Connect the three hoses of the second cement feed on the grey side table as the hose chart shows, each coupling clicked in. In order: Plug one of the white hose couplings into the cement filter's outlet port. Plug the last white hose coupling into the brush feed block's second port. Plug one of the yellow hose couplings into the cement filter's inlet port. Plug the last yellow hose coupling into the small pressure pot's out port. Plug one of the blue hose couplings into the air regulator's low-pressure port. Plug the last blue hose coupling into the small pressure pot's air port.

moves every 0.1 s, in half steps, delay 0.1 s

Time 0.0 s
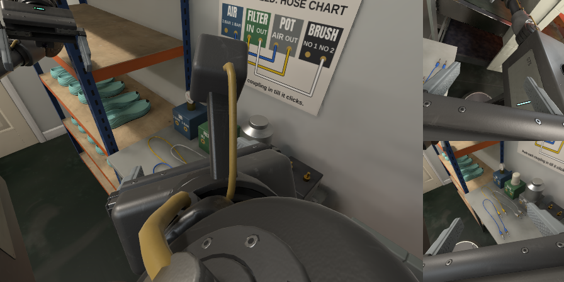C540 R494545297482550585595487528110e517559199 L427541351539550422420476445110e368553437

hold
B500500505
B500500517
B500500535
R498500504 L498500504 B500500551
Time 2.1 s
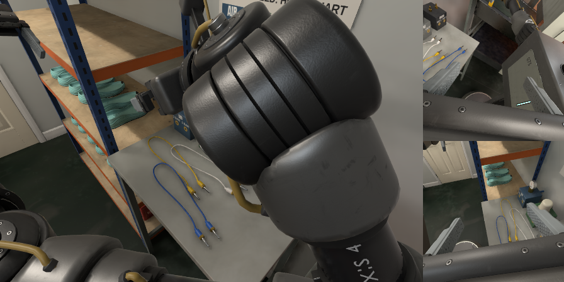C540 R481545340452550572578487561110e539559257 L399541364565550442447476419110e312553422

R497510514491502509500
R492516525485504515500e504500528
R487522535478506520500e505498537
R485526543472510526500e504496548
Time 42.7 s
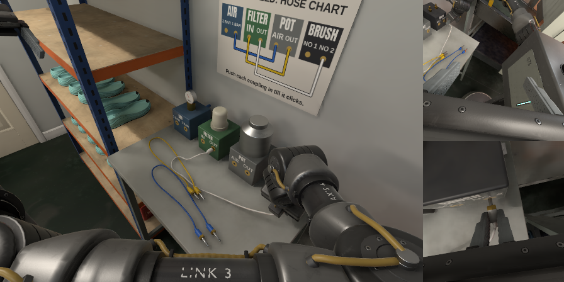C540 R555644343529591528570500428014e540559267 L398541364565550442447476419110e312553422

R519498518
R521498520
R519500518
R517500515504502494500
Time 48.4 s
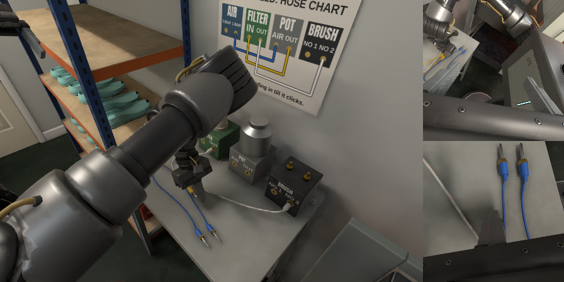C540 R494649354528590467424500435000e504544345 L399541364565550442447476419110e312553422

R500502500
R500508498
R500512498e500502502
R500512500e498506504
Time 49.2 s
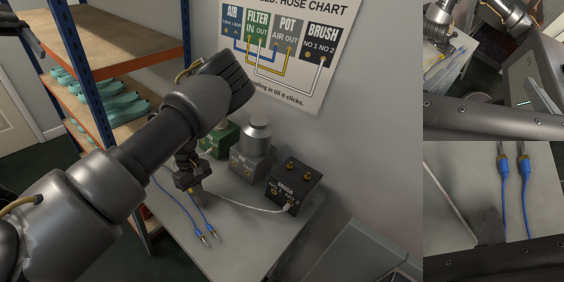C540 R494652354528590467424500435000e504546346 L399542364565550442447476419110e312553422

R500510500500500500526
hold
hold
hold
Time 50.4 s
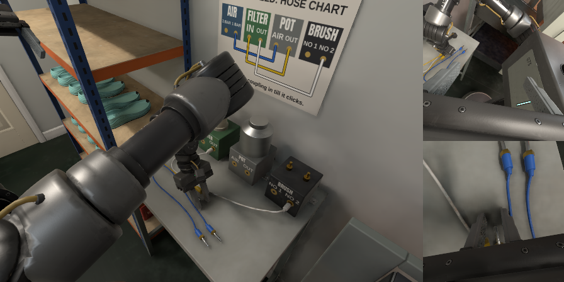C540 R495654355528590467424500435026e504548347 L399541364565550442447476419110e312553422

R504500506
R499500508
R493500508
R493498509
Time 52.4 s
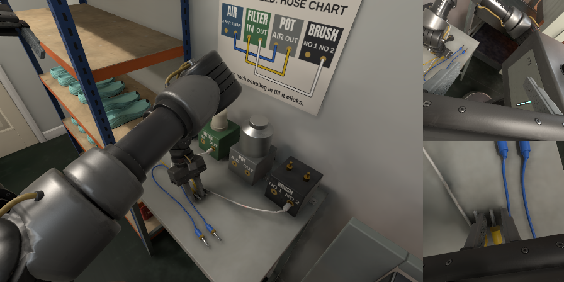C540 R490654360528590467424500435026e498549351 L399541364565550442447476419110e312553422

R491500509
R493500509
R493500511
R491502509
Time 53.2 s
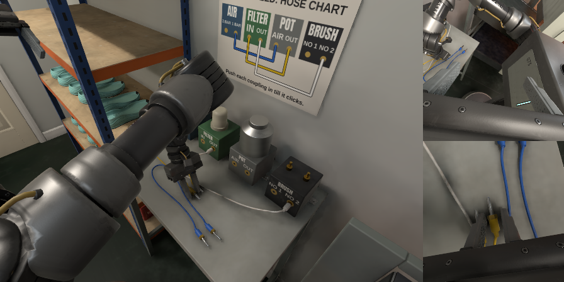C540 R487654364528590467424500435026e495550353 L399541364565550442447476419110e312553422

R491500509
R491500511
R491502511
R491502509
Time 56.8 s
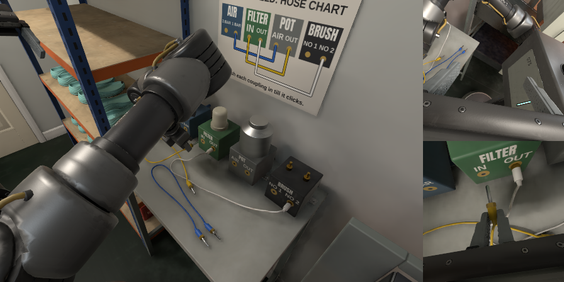C540 R480641405531591528569499428013e493540352 L399541364565550442447476419110e312553422

R513516513e512524499
hold
hold
hold
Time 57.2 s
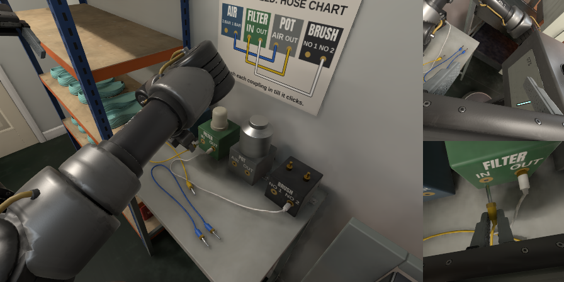C540 R482644408530591529570500428013e495545352 L399541364565550442447476419110e312553422

hold
hold
hold
R502500502
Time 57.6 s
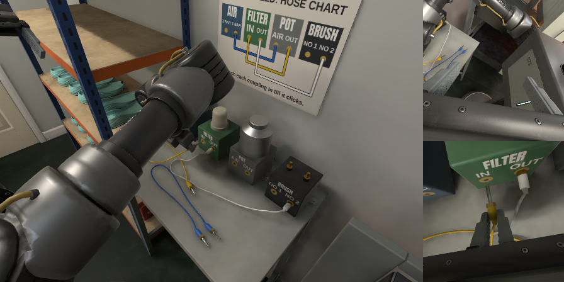C540 R482644408530591529570500428013e495545352 L399541364565550442447476419110e312553422

R504500504502500500500
R508502507
R509500507
R509500509
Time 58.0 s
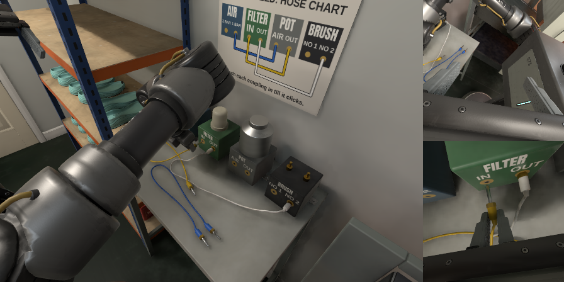C540 R483644409530591530570500428013e495545352 L399541364565550442447476419110e312553422

R509500509
R507500509
R507500509
R507500509
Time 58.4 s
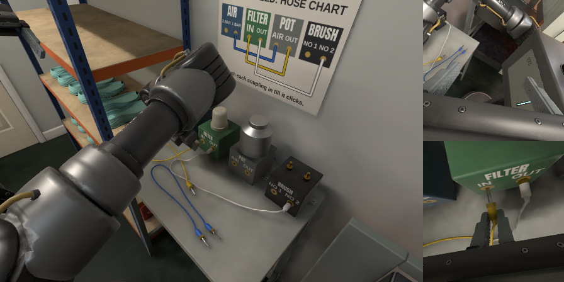C540 R485644410530591530570500428013e496545352 L399541364565550442447476419110e312553422

R509500509
R509498509
R509498511502500498500
R511500511e506512498
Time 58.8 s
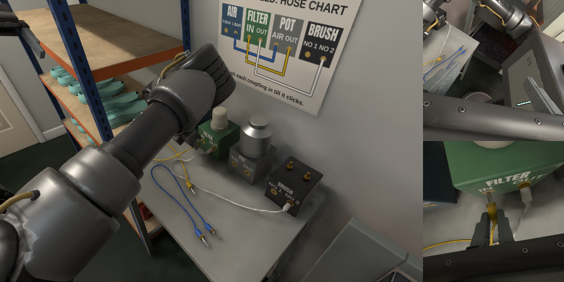C540 R486644411530591529570500428013e496546352 L399541364565550442447476419110e312553422

R511500511e510518497
R511500511e510516497
R513500513502500498500
R515500515
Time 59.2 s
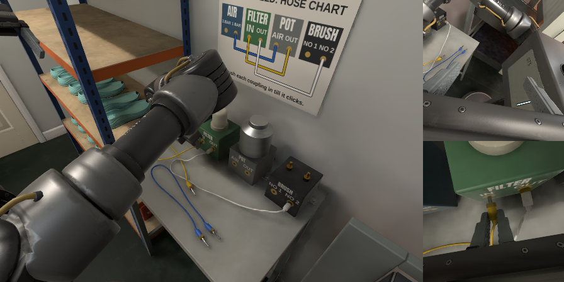C540 R487644413530591529570500428013e497548352 L399541364565550442447476419110e312553422

R517500517
R521500520504500498500
R519500518
R515500515504500498500
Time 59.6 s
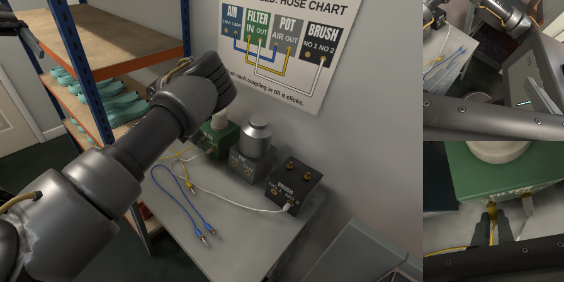C540 R489644414531590530569500428013e497549352 L398541364565550442447476419110e312553422

hold
R509500509
R506500506502500498500
R504500504
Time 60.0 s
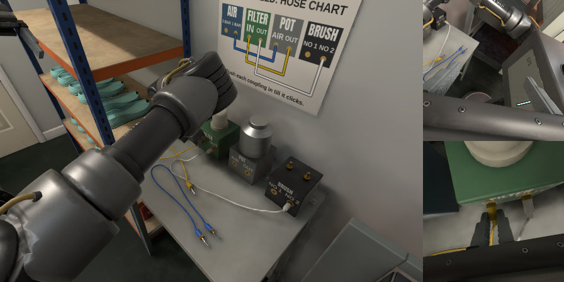C540 R489644415531590530569500428013e497549352 L398541364565550442447476419110e312553422

R500500502500500500500
R498500500
R496500498
hold
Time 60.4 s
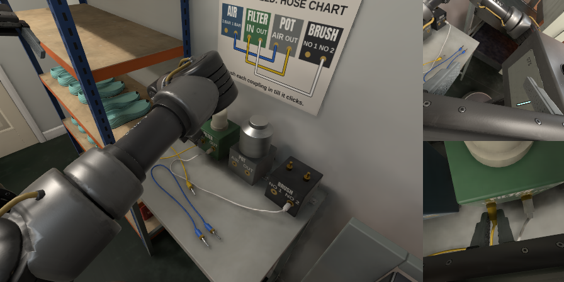C540 R489644415531590530569500428013e497549352 L399541364565550442447476419110e312553422

hold
hold
R496500498500500502518
hold
hold
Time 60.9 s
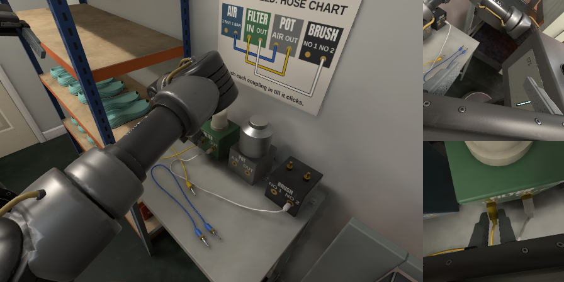C540 R489644414531590530569500428024e497549352 L399541364565550442447476419110e312553422

hold
R498488496500500500496
R491470487
R486460477500514500494
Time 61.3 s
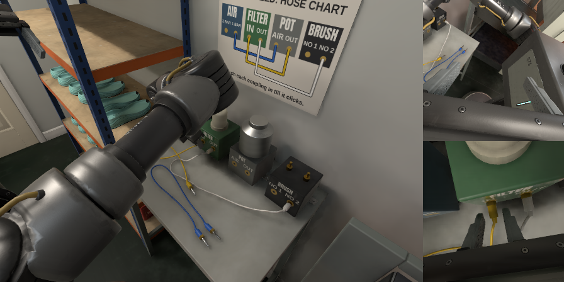C540 R488643414531590530569500428030e498548351 L399541364565550442447476419110e312553422

R485468465500536500500
R487480459500556500500
R491492455498566500500e454488524
R493498455498570500500e442476528
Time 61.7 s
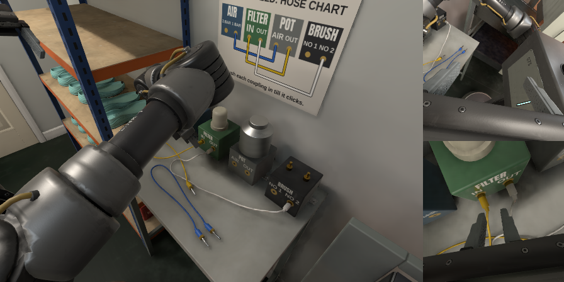C540 R486637407537590522549501413025e495545352 L399541364565550442447476419110e312553422

R493500455498570500500e436466525
R492500453500570500500e446476520
R492502453500570500500e455486516
R492504453500570500500e467496513
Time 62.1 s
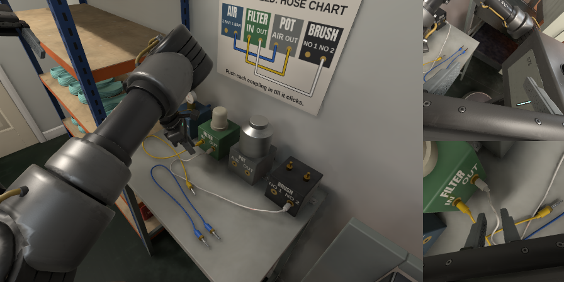C540 R484637398543590503505501400025e485540356 L399542364565550442447476419110e312553422

R492506453498570500500e475498510
R490508451498570500500e483504509
R490508453500570500500e496508504
R488510451500570500500e500506502
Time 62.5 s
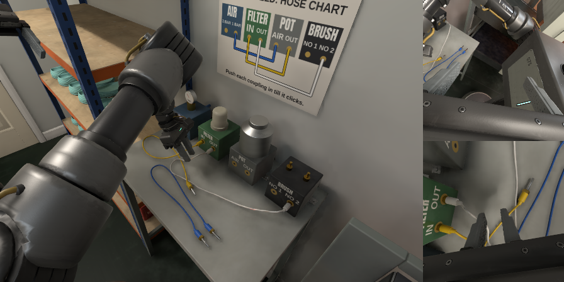C540 R483638389539590483459501409025e480539359 L399541364565550442447476419110e312553422

R488510453500568500500e510510499
R490514453500566500500e522516496
R494526453500560502500e531520492
R499538458500546502500e529520492
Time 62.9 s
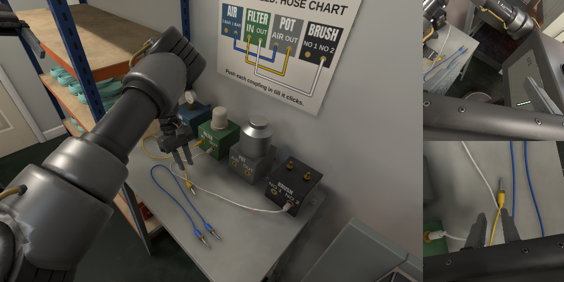C540 R480641380528590468423501436025e481541358 L399541364565550442447476419110e312553422

R506544468e522524496
R508536479498508500500e514524499
R505518490e506514500
R500506498500500500500e502504500
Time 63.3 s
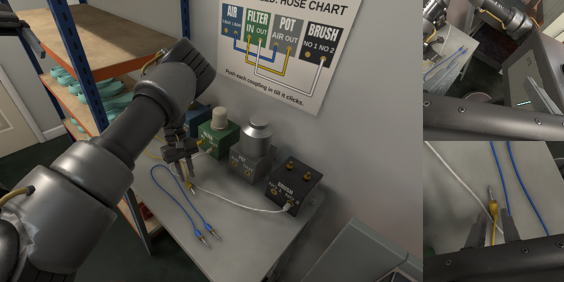C540 R481648375522590463414500449025e486545357 L399541364565550442447476419110e312553422

hold
hold
hold
R502500496
R503500492
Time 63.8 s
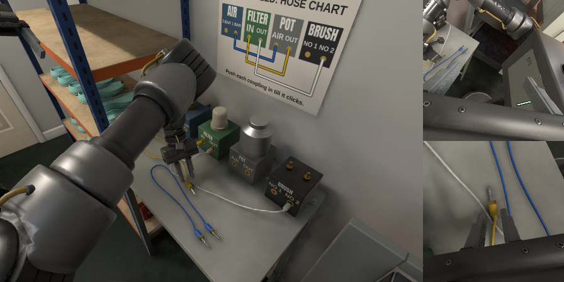C540 R481648375522590463414500449025e486546357 L399541364565550442447476419110e312553422

R505500490500502500500
R505502488
R507502489
R505502488
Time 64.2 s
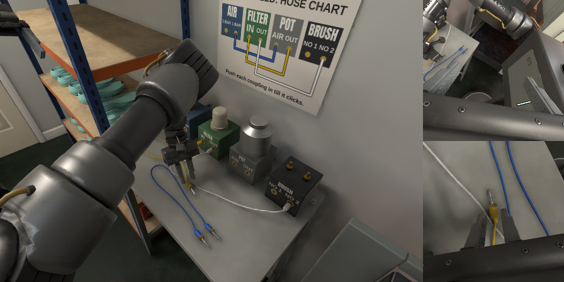C540 R482649373522590463414500449025e488546356 L399541364565550442447476419110e312553422

R505502490500502500500
R505502488
R505502488
R507500489
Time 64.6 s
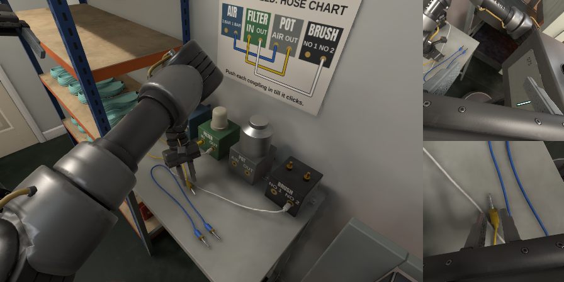C540 R483649371522590463413500450025e490546355 L399541364565550442447476419110e312553422

R507500491500502500500
R505502488
R505502488
R505502488
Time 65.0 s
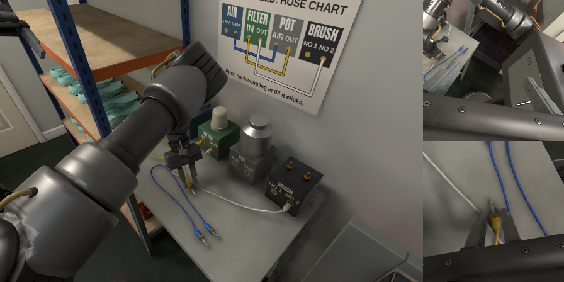C540 R484649369521590463413500451025e492546354 L399541364565550442447476419110e312553422

R505504492
R502508494
R502510494
R502510496
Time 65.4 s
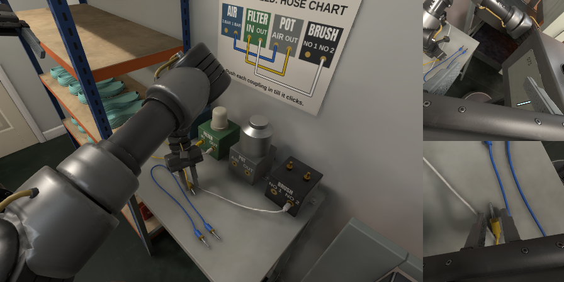C540 R485650367521590463413500451025e493546354 L399541364565550442447476419110e312553422

R502510496
R502510496
R502510494
R502510494
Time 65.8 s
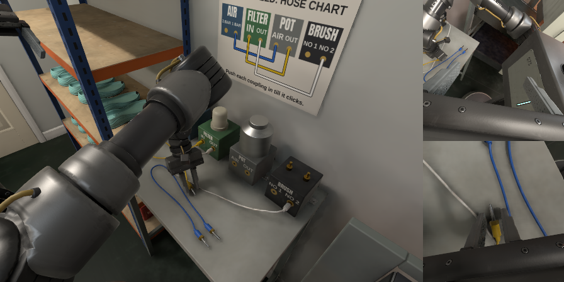C540 R486652366521590463413500451025e494548354 L399541364565550442447476419110e312553422

R502510496
R502508496
R500504502
R496502506
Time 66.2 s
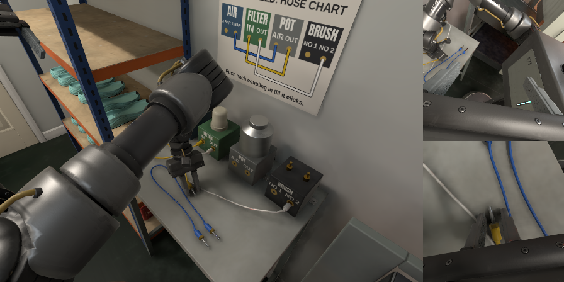C540 R486654366521590463413500451025e495549353 L399541364565550442447476419110e312553422

R493500509
R493500509
R493500511
R495500510
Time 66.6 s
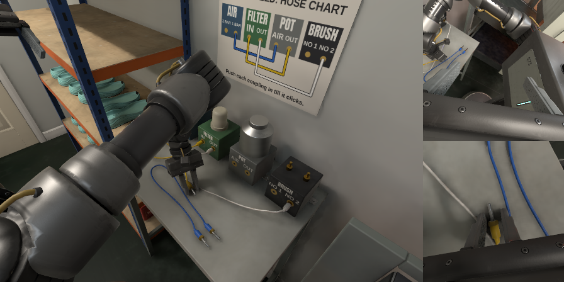C540 R485654367521590463413500451025e493550354 L399541364565550442447476419110e312553422

R495500510
R495500510
R493500511
R493500511
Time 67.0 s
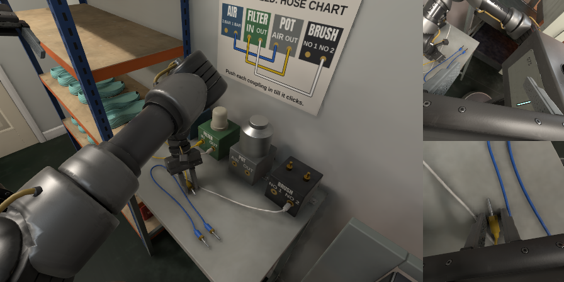C540 R484654369521590463413500451025e492550355 L399541364565550442447476419110e312553422

R493500509
R495500510
R495500510
R495500510
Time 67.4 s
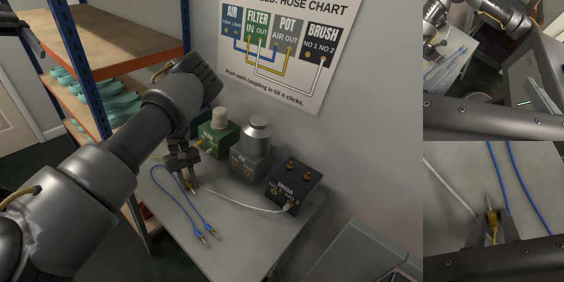C540 R483654371521590463413500451025e490551356 L399541364565550442447476419110e312553422

hold
hold
hold
R500500500500500500474
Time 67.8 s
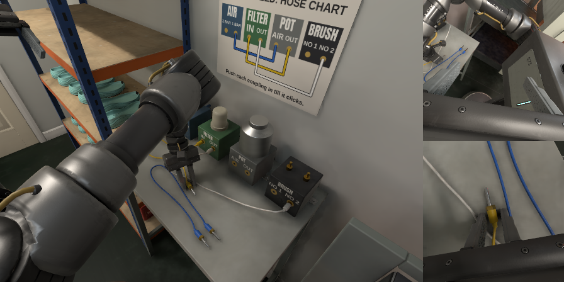C540 R482654372521590463413500451025e489551357 L399541364565550442447476419110e312553422

hold
hold
hold
hold
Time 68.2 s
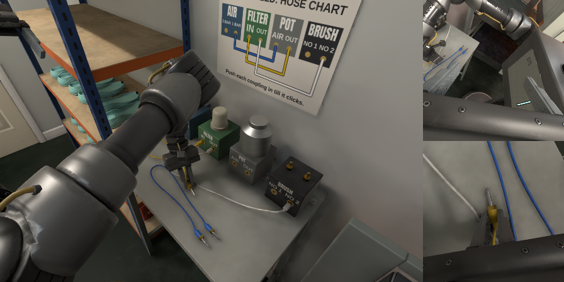C540 R482654372521590462413500451013e489551357 L399541364565550442447476419110e312553422

hold
hold
hold
hold
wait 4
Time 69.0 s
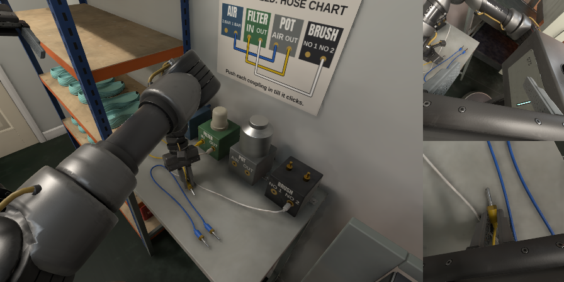C540 R482654372521590463413500451013e489551357 L399541364565550442447476419110e312553422

R504476498500496500500e502476494
R508454497500486500500e501452490
R522442496502466500500
R533448491500446502500
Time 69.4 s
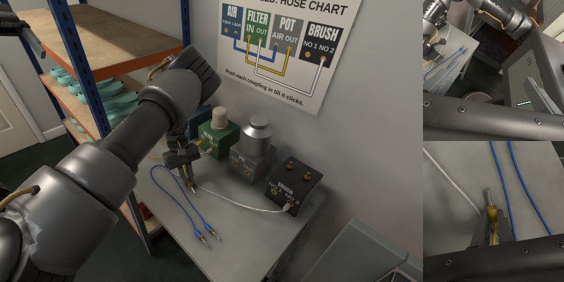C540 R483651372523590464415500448013e489547356 L399542365565550442447476419110e312553422

R543452489500434502500
R545454489500430500500
R545458491500428500500
R547462492500428500500e539458457
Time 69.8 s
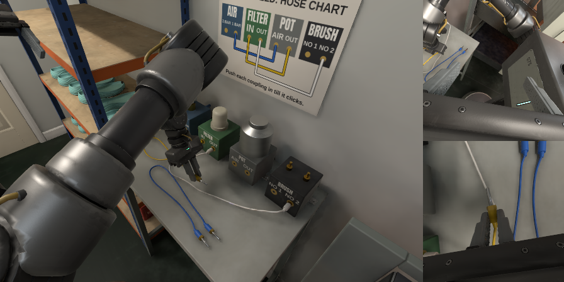C540 R490641371534591476442500419013e492535351 L399541364565550442447476419110e312553422

R549472490500428502500e554472450
R551486488500430502500e569490443
R553494486500430502500e575502438
R553500486502428500500e582510428
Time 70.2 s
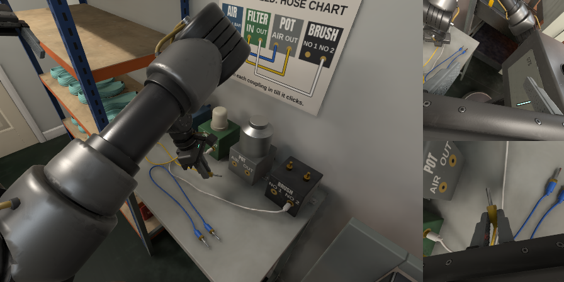C540 R499635369541591494486500401013e501529342 L399541364565550442447476419110e312553422

R553504486502428500500e591524417
R549508486500428500500e598544405
R547512488500428502500e599554389
R547516490500430502500e592562381
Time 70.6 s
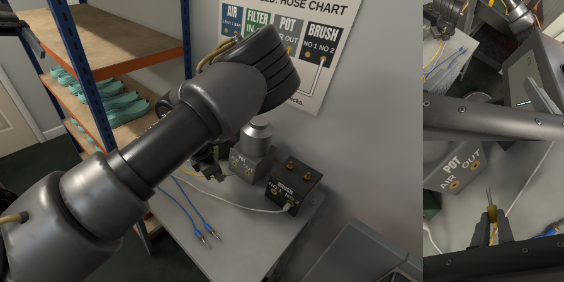C540 R509636366538591514533500406014e518534327 L399541364565550442447476419110e312553422

R546522498500444500500e570562399
R542528507500460500500e548560428
R535530517500478500500e527556462
R527528520
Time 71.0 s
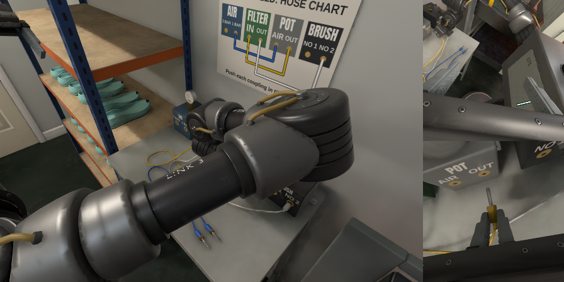C540 R518640366530592526566500425014e532545308 L399541364565550442447476419110e312553422

R515518513
R506508506
hold
hold
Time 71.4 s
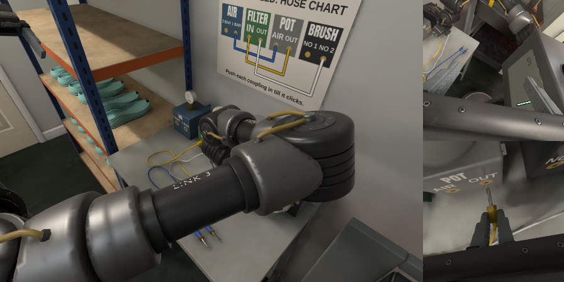C540 R522644368528592528569500428014e534551306 L399542365565550442447476419110e312553422

hold
hold
hold
hold
R504500502500498498500
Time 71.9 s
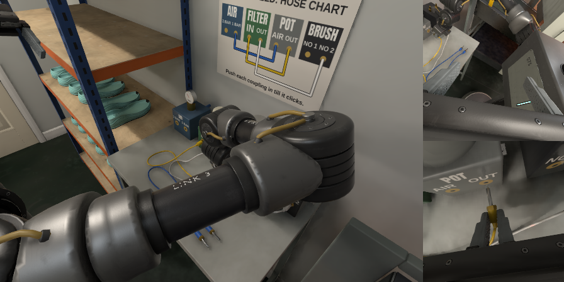C540 R522644368528592528569500428014e534551306 L399541364565550442447476419110e312553422

R508500507
R509500509
R507498509
R507498509
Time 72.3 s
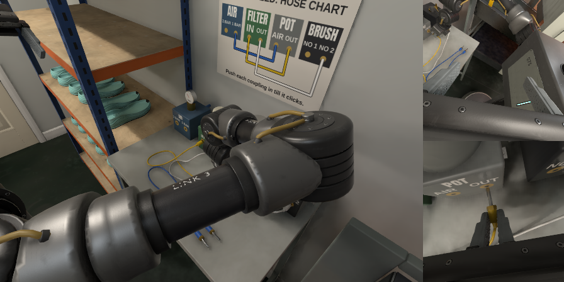C540 R523644370529592528570500428014e534551307 L399541364565550442447476419110e312553422

R507500509
R509500509
R509500509
R509498509
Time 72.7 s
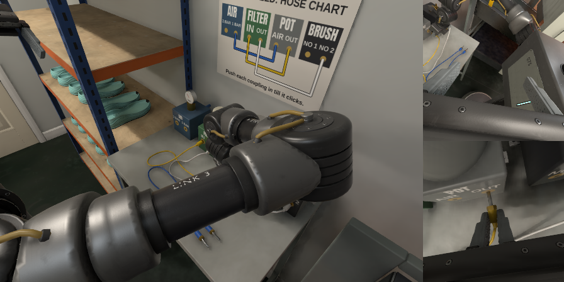C540 R525644371529592528570500428014e534551307 L399541364565550442447476419110e312553422

R508498507
R509498509
R511500511
R513500513502500498500
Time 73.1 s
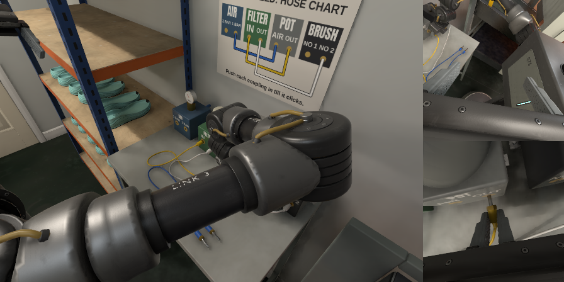C540 R526644372528592527570500429013e534551307 L399541364565550442447476419110e312553422

R511500511
R511498511502500498500
R515498513
R517500517504502496500
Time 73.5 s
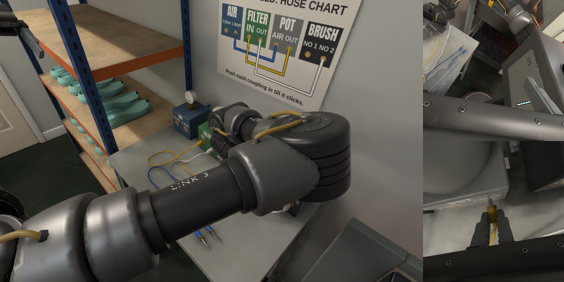C540 R527644373528592528570500429013e534552307 L398541364565550442447476419110e312553422

R519500518
R517500515
R515498515
hold
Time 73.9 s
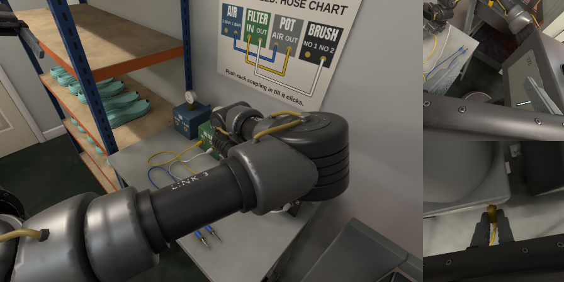C540 R529644375529592528570500428013e533552308 L398541364565550442447476419110e312553422

R509498509
R508500507502500498500
R504500504
R502500500
R498500498500500500500
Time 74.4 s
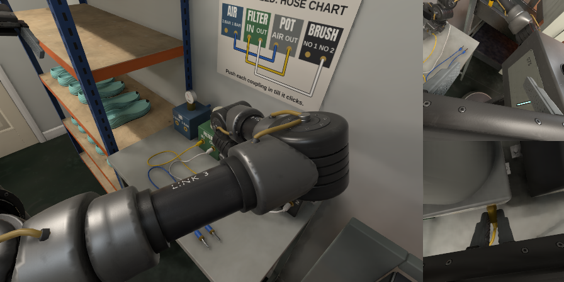C540 R529644375529592528570500428013e533552308 L399541364565550442447476419110e312553422

hold
R496500498
hold
hold
R500498500500500500500
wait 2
